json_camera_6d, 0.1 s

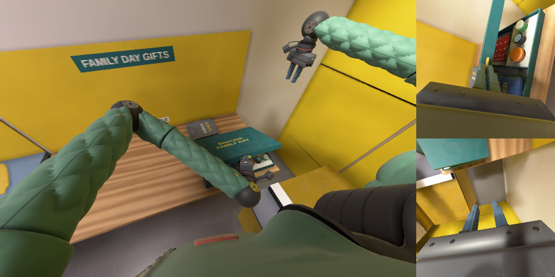R 419 -303 700, 0 67 75, -31 -71 63, 30. L 180 96 656, 22 -45 87, 13 89 43, 5. Base. Head -18 48. Camera 723, 0 -66 -75
{"right": {"position": [0.419, -0.303, 0.700], "rotation": [-0.949, 0.236, -0.208, -0.314, -0.707, 0.633], "gripper": 0.030}, "left": {"position": [0.180, 0.096, 0.656], "rotation": [0.966, -0.021, -0.257, 0.133, 0.895, 0.426], "gripper": 0.005}, "base": [0.000, 0.000, 0.000], "head": [-0.313, 0.836]}

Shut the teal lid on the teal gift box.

{"right": {"position": [0.419, -0.303, 0.699], "rotation": [-0.949, 0.236, -0.208, -0.315, -0.707, 0.633], "gripper": 0.030}, "left": {"position": [0.183, 0.115, 0.666], "rotation": [0.970, 0.012, -0.242, 0.111, 0.866, 0.488], "gripper": 0.008}, "base": [0.000, 0.000, 0.000], "head": [-0.314, 0.836]}
